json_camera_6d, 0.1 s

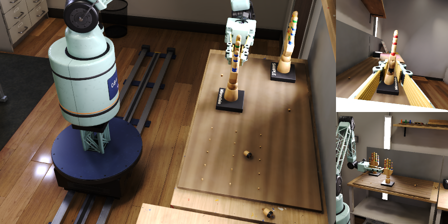R 258 -203 1436, -21 66 -72, -98 -14 16, 29. Base. Camera 917, 0 -77 -64
{"arm": {"position": [0.258, -0.203, 1.436], "rotation": [-0.008, -0.742, -0.670, -0.977, -0.137, 0.164], "gripper": 0.029}, "base": [0.000, 0.000, 0.000]}

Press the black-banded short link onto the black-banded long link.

{"arm": {"position": [0.259, -0.207, 1.438], "rotation": [-0.009, -0.740, -0.673, -0.977, -0.137, 0.164], "gripper": 0.029}, "base": [0.000, 0.000, 0.000]}
